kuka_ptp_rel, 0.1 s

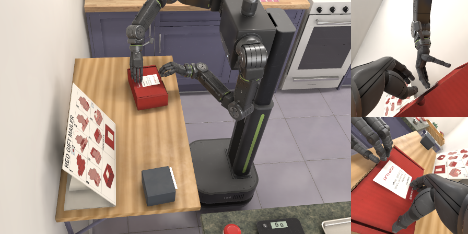R joints 94 29 -113 86 120 -45 -48, 521 -50 94, 0 -10 -99, 0 99 -10, 81, tips 12 -11 103, 18 89 104, 3 90 106, -10 90 102, -23 87 86. L joints -5 2 -58 106 77 66 -97, 414 -23 109, 90 18 -41, -40 -8 -91, 14, tips 13 -26 104, 18 -52 106, 3 -53 106, -10 -52 102, -23 -54 91. Torso joints 819. Base. Camera 564 1305 1200, -12 -68 -72, -99 12 5

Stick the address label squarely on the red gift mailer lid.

L: GRIP(13.7)
